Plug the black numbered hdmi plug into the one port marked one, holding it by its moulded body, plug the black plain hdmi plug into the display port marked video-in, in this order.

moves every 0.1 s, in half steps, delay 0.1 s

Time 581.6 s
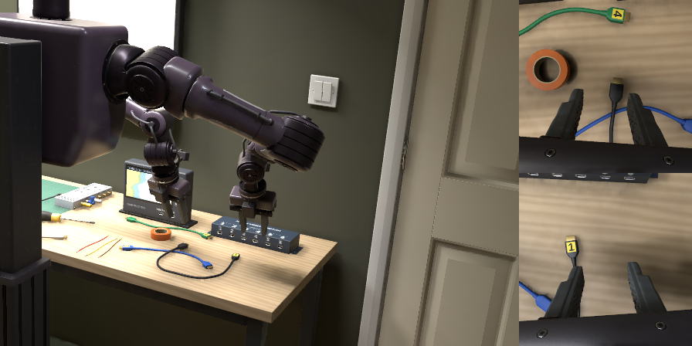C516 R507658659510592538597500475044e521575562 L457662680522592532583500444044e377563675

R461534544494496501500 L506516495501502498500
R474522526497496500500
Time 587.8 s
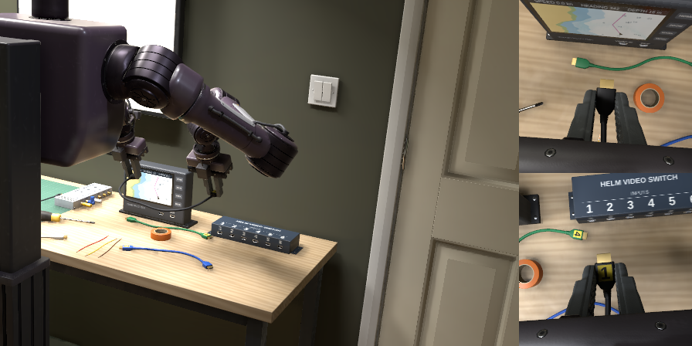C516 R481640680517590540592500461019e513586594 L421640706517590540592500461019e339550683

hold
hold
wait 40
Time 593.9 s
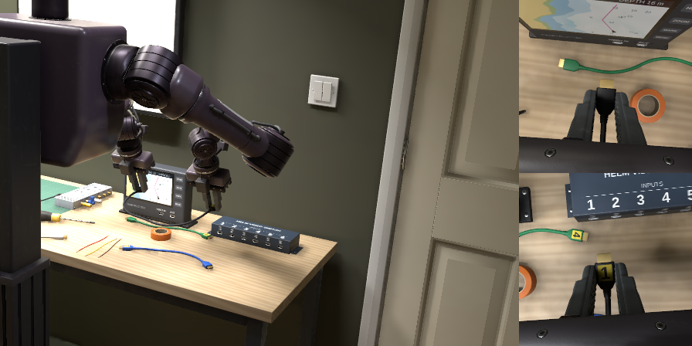C516 R480654686516592536592499460019e511587597 L426652709517591539592500461019e345556683

R495586531493500503500 L521552508
R496574529496500502500 L512532504498500499500
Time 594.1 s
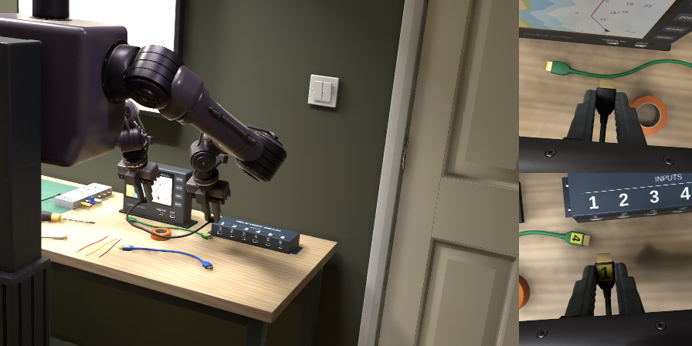C516 R480664690515593533592499460019e507590600 L430660710516591537592500461019e350561682

R500554527499500502500 L504514501
R505538523
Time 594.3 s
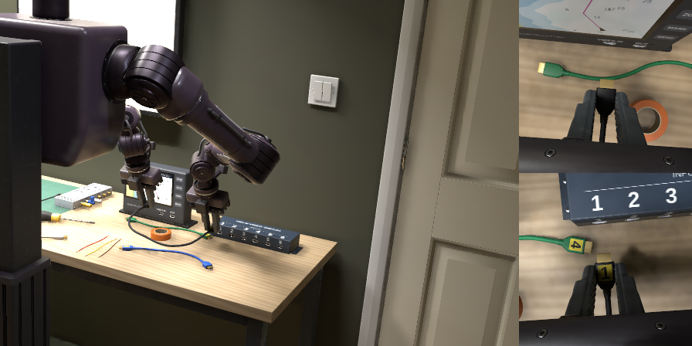C516 R480672693515594532592499460019e504593602 L431663711517591537592499461019e352563682

R504522518500500500500
R502514511
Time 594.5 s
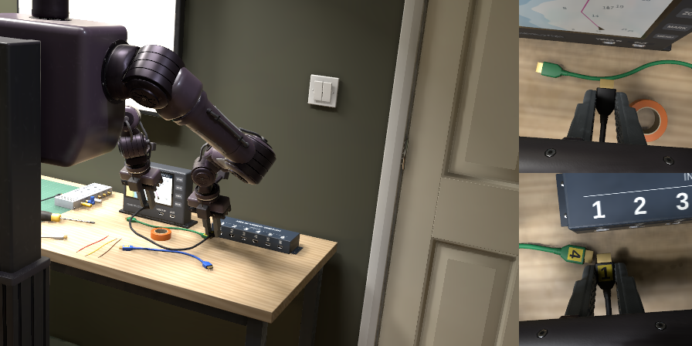C516 R481676696514594532592499460019e502594604 L431663711517591537592499461019e352564681

hold
hold
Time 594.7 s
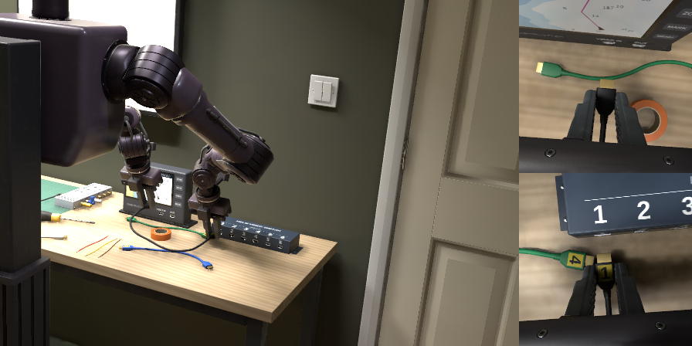C516 R481677697514594531592499460019e501594606 L431663711517591537592499461019e352563681

hold
hold
R500498500
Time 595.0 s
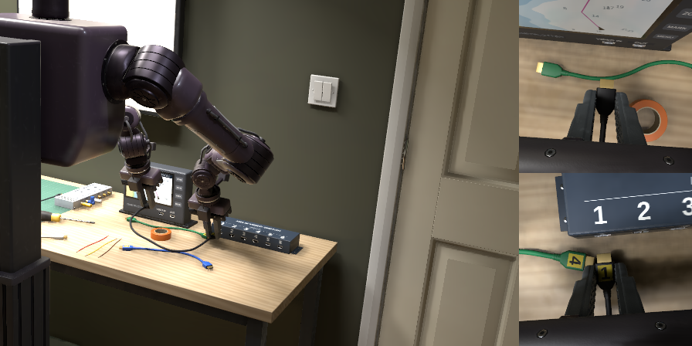C516 R481677697514594532592499460019e501594606 L431663711517591537592499461019e352563681

R502500504
R503500510
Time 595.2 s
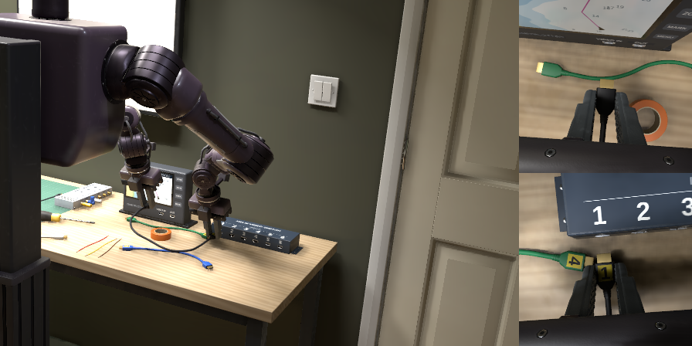C516 R481677698514594532592499460019e500594606 L431663711517591537592499461019e352563681

R503500510
R504498508
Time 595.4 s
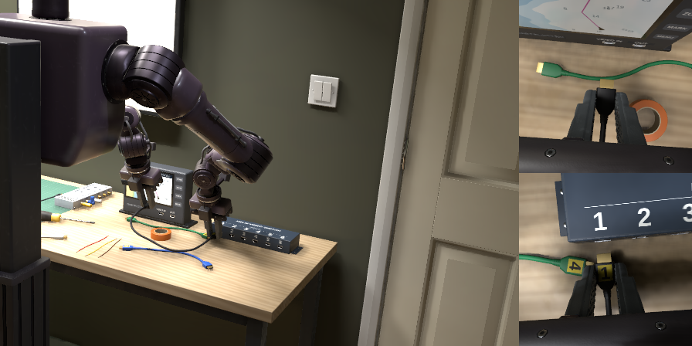C516 R482677699514594532592499460019e500594607 L431663711517591537592499461019e352563681

R504498508
R504498508
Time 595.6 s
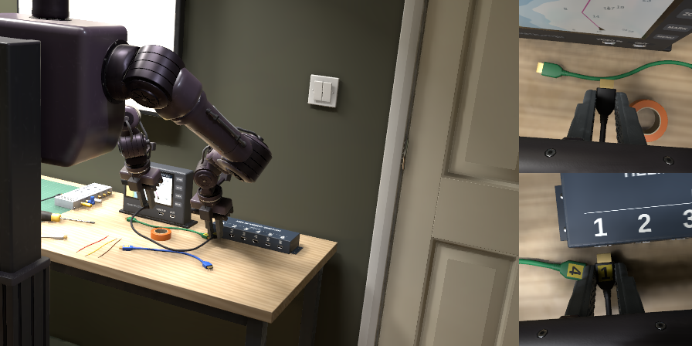C516 R482677700514594532592499460019e500594607 L431663711517591537592499461019e352563681

R503498507
R500496507500498500500
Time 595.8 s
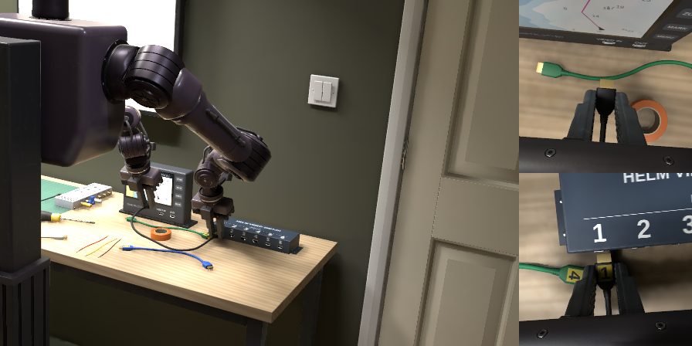C516 R483678701514594531592499460019e499593608 L431663711517591537592499461019e352563681

R501496508
R505494511
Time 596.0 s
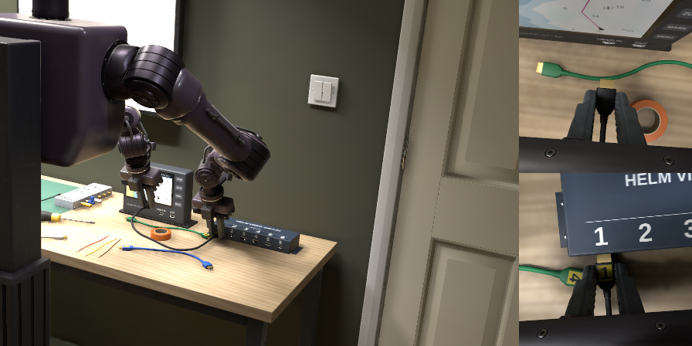C516 R483678702514594531592499461019e499593609 L431663711517591537592499461019e352563681

R505494513
R507494517
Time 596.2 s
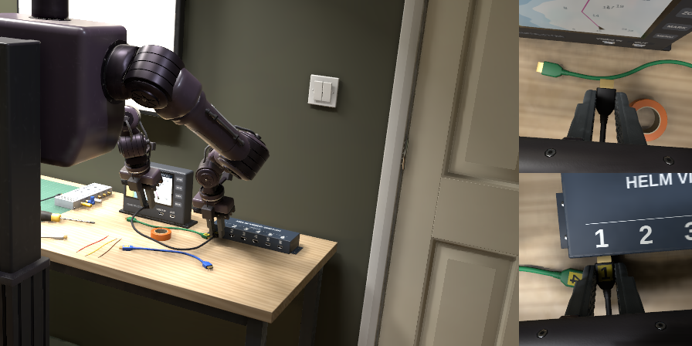C516 R483678702513594530592499461019e498593610 L431662711517591537592499461019e352563681

R509494519
R508494520
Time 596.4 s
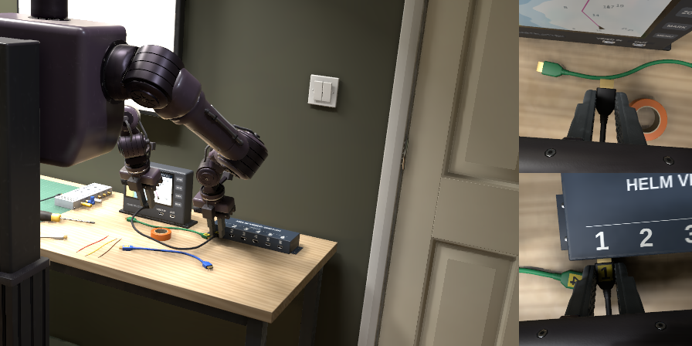C516 R483678702513595530592499461019e497593611 L431662711517591537592499461019e352563681

R507494517
R506494512
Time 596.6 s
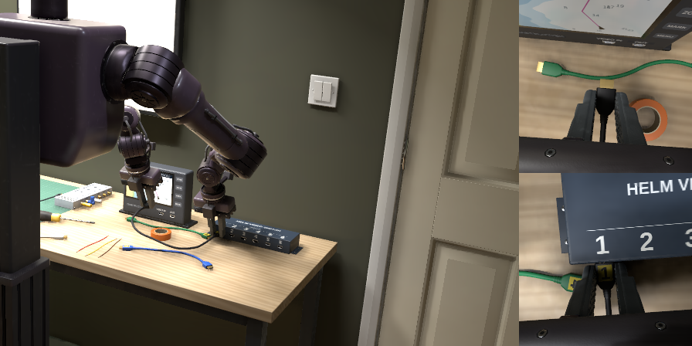C516 R483678703513595529592499461019e497593611 L431662711517591537592499461019e353564681

R504494508
R500496503
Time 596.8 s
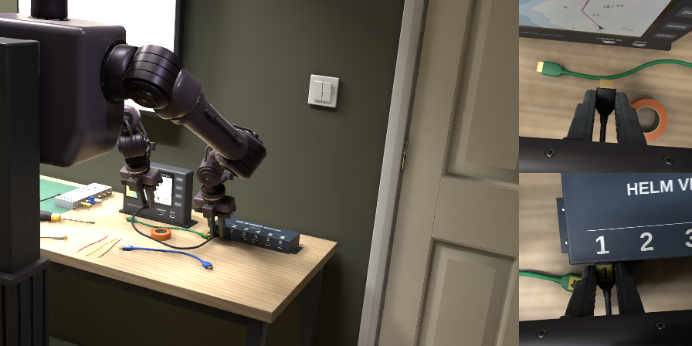C516 R483678703513595530592499461019e497593612 L431662711517591537592499461019e353564681

R500496497
R497496493
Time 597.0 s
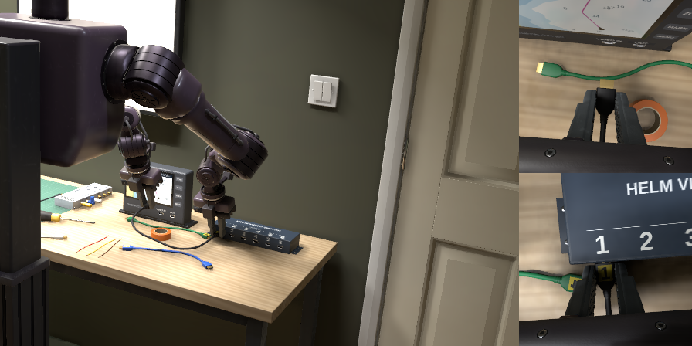C516 R483678703514594531592499461019e497593611 L431663711517591537592499461019e353564681

R496496492
hold
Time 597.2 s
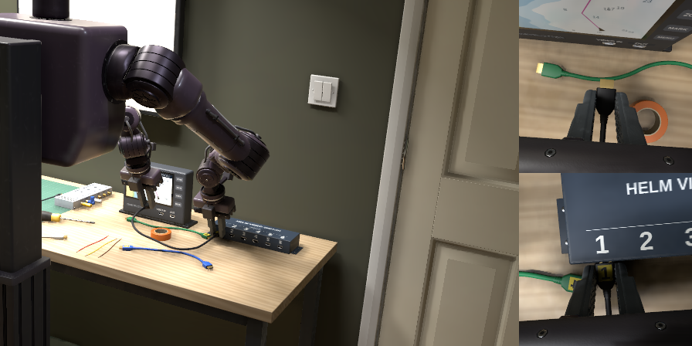C516 R483678703514594531592500461019e498593610 L431663711517591537592499461019e352564681

hold
R496496492498500499515
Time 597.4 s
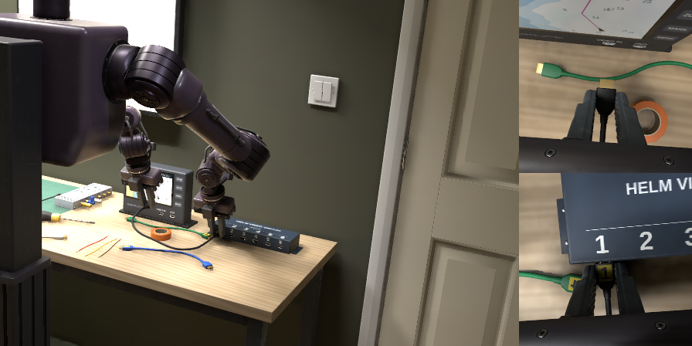C516 R483678703514594532592500461019e498593609 L431663711517591537592499461019e352563682

hold
hold
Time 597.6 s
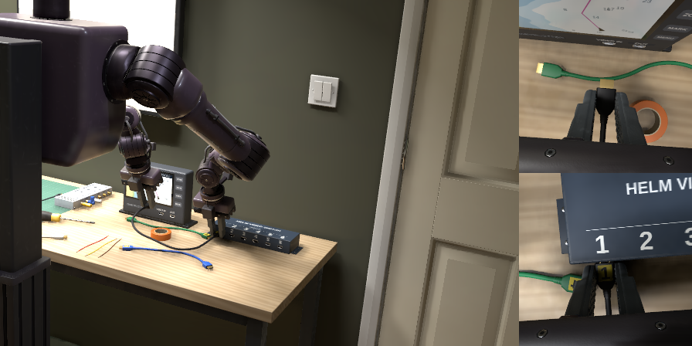C516 R483678703514594531592499460019e498593610 L431663711517591537592499461019e352563682

hold
hold
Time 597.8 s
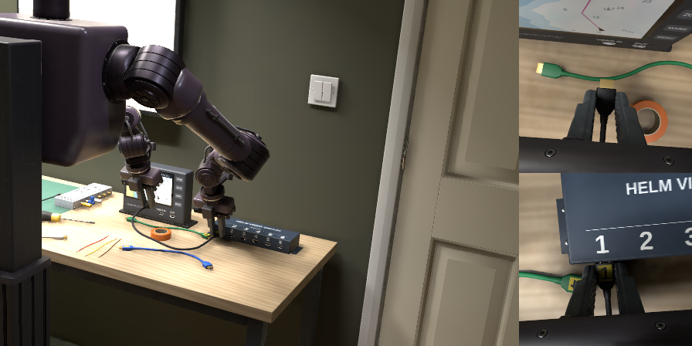C516 R483678703514594531592499461021e498593610 L431663711517591537592499461019e352563682

hold
R500500500
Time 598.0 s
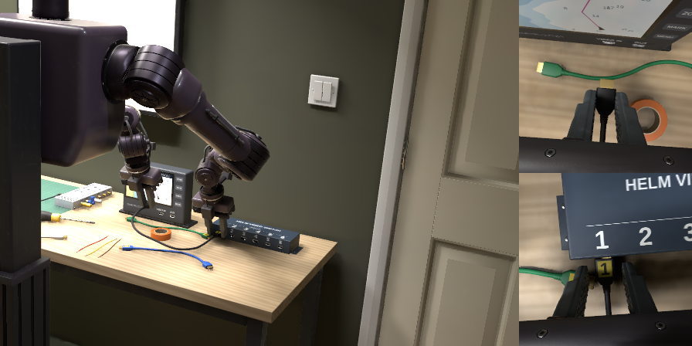C516 R483677702514594531592499461034e498593609 L431662711517591537592499461019e352563681

hold
R500500500 L500502500
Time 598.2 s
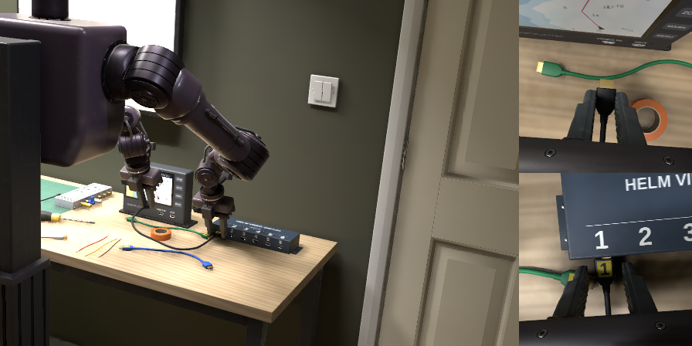C516 R483677702514594531592499461034e498593609 L431663711517591537592499461019e352563681

R500500500 L500504500
R498494499 L503512507e514504498
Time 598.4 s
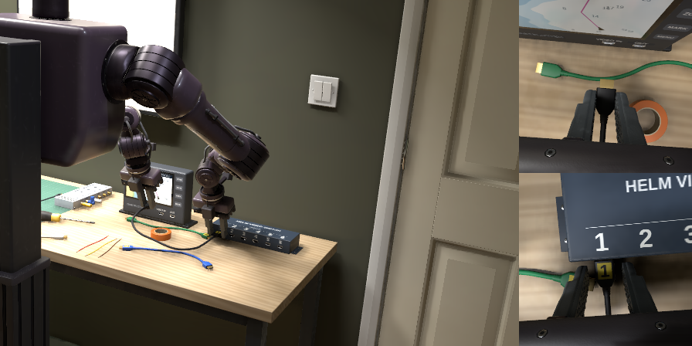C516 R483678703514594531592499461034e498593610 L431663711517591537592499461019e353564681

R498486496 L506526516e523512495
R497476493 L510536524e529520491
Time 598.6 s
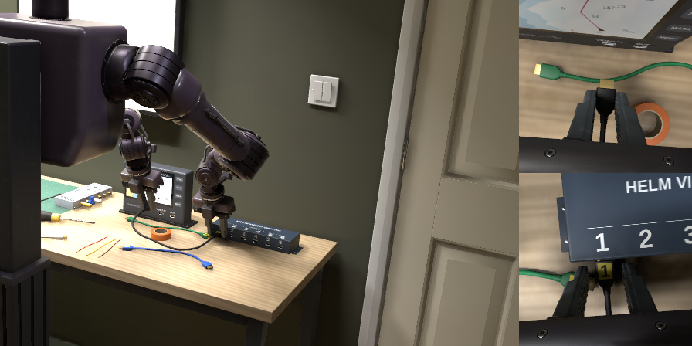C516 R483677703514594531592499461034e498593610 L432665712517591537592499461019e354564681

R495462489 L511538525
R491452479e517488493 L511528523
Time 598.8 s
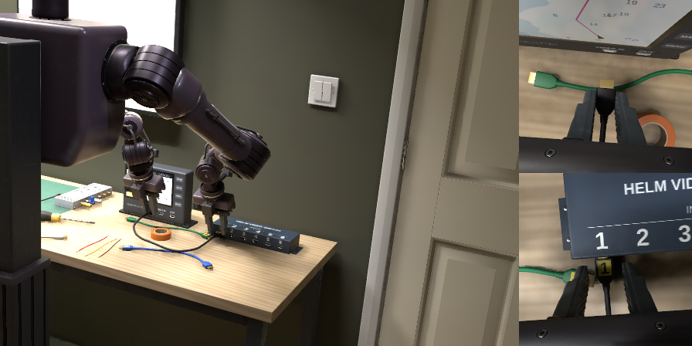C516 R483674702514594531592499461034e499593609 L433670715516592537592499461019e356566680

R484446464 L507518515
R478444452 L503508507
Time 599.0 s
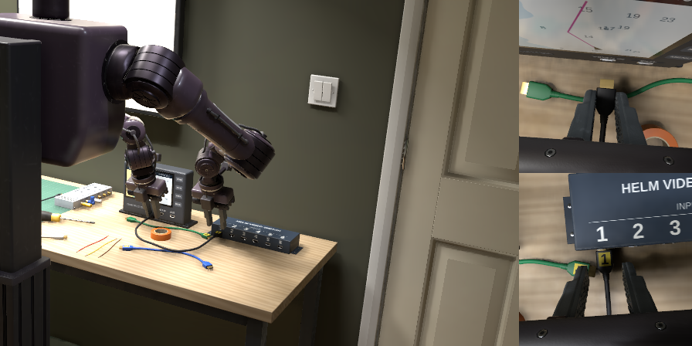C516 R482669699514594531592499461034e501592608 L434673718517592537592499461019e359568679

R472444440
R474452444 L498498499
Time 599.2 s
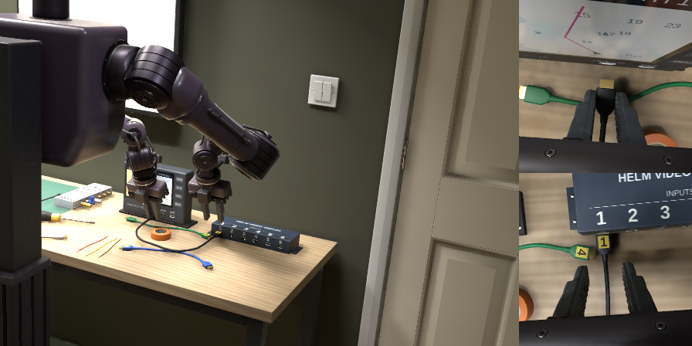C516 R479662694514594531592499461034e504591605 L435674719517591537592499461019e360569679

R482466460
R489482477
